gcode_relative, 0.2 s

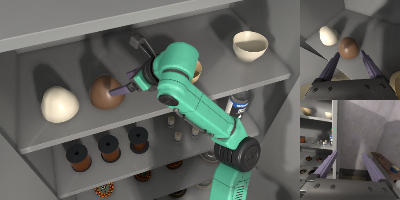R 344 -328 1335, 74 67 -7, 68 -74 4, 80. L 262 567 1538, 8 73 -68, 99 -11 0, 68. Camera -131 264 2054, 56 31 -77, 45 -89 -3

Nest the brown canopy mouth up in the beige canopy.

T2 G91 G1 X3.2 Y2.8 Z1.3 A0.4 B0.0 C-0.5 S68.0
